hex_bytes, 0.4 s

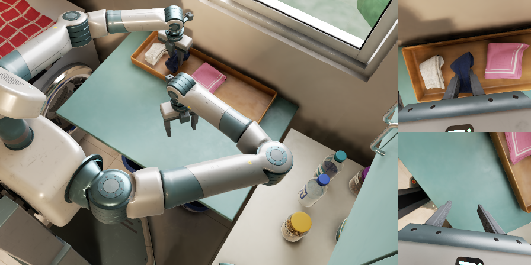R -4 1216 653, 0 100 0, 95 0 32, 81. L -28 1292 1014, 4 100 7, 86 0 -52, 27. Base. Camera 2205, 4 88 47, 100 -5 0

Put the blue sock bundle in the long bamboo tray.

8008008008008008005E67F37FE8F48078038007A9800800800
